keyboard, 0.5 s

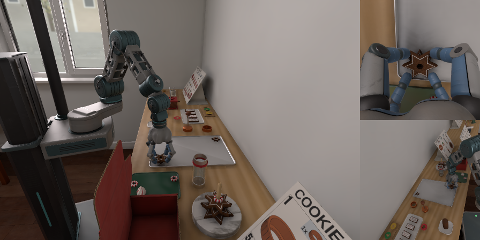R -81 511 708, 0 100 1, 83 0 -56, 59, tips 0 -39 157, 40 0 157, 0 39 157, -39 0 157. Base. Camera 540, 1 42 91, 100 -2 0

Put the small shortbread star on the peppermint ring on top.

> f2 x7 thumb 0 3 0 index -5 0 0 middle 0 -4 0 ring 5 0 0
